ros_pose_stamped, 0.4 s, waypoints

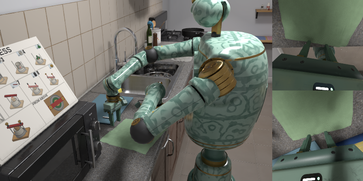R 503 -15 49, -2 1 -100, 36 93 0, 44. L 287 51 47, 1 -1 -100, -34 -94 0, 46. Base. Camera 128 1126 726, 20 -90 -39, -98 -21 -4
right_pose: {position: {x: 0.5034, y: -0.0150, z: 0.0487}, orientation: {x: -0.185, y: -0.983, z: -0.001, w: 0.008}}
right_gripper: {position: 0.0443}
left_pose: {position: {x: 0.2866, y: 0.0514, z: 0.0473}, orientation: {x: 0.985, y: -0.175, z: 0.006, w: 0.002}}
left_gripper: {position: 0.0465}
base: {forward: 0.0000, left: 0.0000, turn_left: 0.000}

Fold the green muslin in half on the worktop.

right_pose: {position: {x: 0.5076, y: -0.0126, z: 0.0135}, orientation: {x: -0.157, y: -0.988, z: -0.001, w: 0.000}}
left_pose: {position: {x: 0.2840, y: 0.0517, z: 0.0155}, orientation: {x: 0.989, y: -0.147, z: 0.006, w: 0.003}}
base: {forward: 0.0000, left: -0.0001, turn_left: 0.000}
